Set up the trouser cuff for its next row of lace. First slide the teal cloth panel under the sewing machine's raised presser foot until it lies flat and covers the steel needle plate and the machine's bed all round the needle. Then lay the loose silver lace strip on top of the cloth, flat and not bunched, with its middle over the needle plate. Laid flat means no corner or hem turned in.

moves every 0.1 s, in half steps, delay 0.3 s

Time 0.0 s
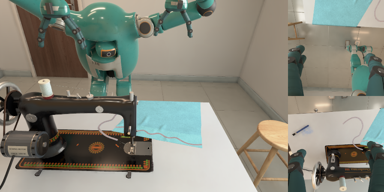C531 R431546414500600500600500499126t500425646i512574647m488574647e367500452 L535544456500600500400500501126t500575645i512426647m488426647e580520503

hold
R506508499498500500500 L503512494496502500500
R515520493494500501500 L504530482492506501500
R525534489488502501500 L509554469486510501500
R534548483482502500500 L512574457480514502500
R540558482478502500500 L513586451476516502500e522590500
R544562480478502502500 L513590449474516501500e515586508
R546564481476502502500 L513588447474516501500e514586516
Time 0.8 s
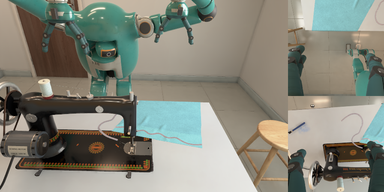C531 R435552412500600493600500498126t500425646i512574647m488574647e368501451 L536552451500600492400500506126t500575645i512426647m488426647e582526503

R546566479476502502500 L510586443474516501500
R546566479476502500500e540514486 L503578432478514502500
R546568479476502500500e546516487 L494568421488508501500e496506483
R542560480478502502500e545516489 L488552418e492476461
R538554482480502500500e543518488 L486536424e487472450
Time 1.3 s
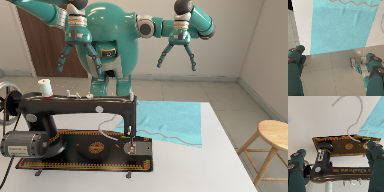C531 R447569406498596472600501496126t500425646i512574647m488574647e376505447 L539576435495595470402502521126t500575645i512426647m488426647e586549504

R536550484482502500500e521510496 L485528426498498500500e484510440
R538554484480502500500e549524491 L482530418e474548425
R542562480478502502500 L477536409e464564416
R547566477476502502500 L478538403
R544566478476502502500 L478540403498500500500
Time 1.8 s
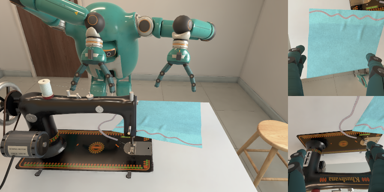C531 R457585401497589454600500494126t500425646i512574647m488574647e388509444 L535588414495594467403503523126t500575645i512426647m488426647e583549494

R536560480480502500500 L479540409
R526552479486500501500 L480540418
R515546475492500501500 L486546438
R505542472 L492552461
R502534476 L496550478
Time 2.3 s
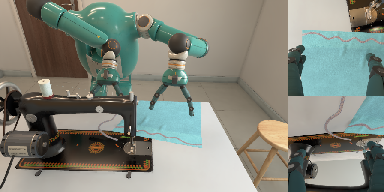C531 R469602395495578438600500492126t500425646i512574647m488574647e405520442 L529600389494594467403503524126t500575645i512426647m488426647e571563472

R500526482 L497542486
R499516490e504506500 L499524494
L500510500
hold
hold
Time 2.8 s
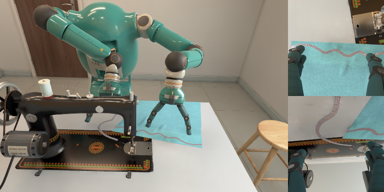C531 R470611388494577436600500492126t500425646i512574647m488574647e409530441 L527612381495594467403503524126t500575645i512426647m488426647e564570465

L500500498
R500508496 L500508496
R503518490 L503518492
R503524488 L505524488
R503522488 L505522488500498502500
R501520494 L503518492
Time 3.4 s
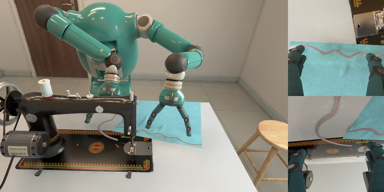C531 R470612388494577436600500492126t500425646i512574647m488574647e410530441 L527613380495594466403503524126t500575645i512426647m488426647e564571465

R500514498 L500514498500500500500
R500512500500500498500 L500510500
R500510500 L500510500
R500506500
L500508500
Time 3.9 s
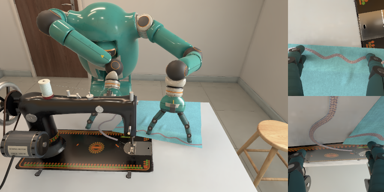C531 R471616386495576436600500492126t500425646i512574646m488574647e411534441 L527618378494594466403502523126t500575645i512426647m488426646e562573465

hold
Ri500499501 Lm500501501
hold
Ri500498501 Lt500499501m500502501
hold
R502504496 L500506500
R505504492i500497501 L498506498500498500500t500498500
R505504488 L498506498500496500500m500502500
R505504486 L496504498502494500500
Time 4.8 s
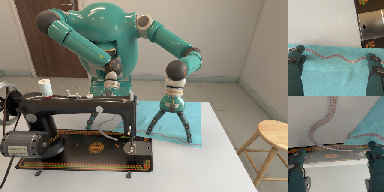C531 R471617386496577436600498492126t500425646i512575646m488574647e410535440 L527618378494594466403502523126t500576646i512426647m488425647e562573465

R506504484 L496504496502494500500m500503501
R504504484 L496504496500496498500
R500504482 L496504496500496498500
R496504481 L496504496500494500500
R492504481 L496504496500494500500t500499501
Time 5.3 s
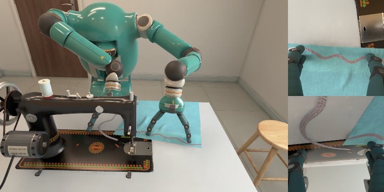C531 R472617382496577436600498492126t500425646i512574647m488574647e412536441 L527618377495594466402502519126t500575645i512426647m488426646e561573464

R490504483 L494504495500494500500
R488504483 L494504495500494500500
R488504485i500497501 L494504495t500499501
R489504487 L496504496502496500500
R491504489 L496506498502496500500
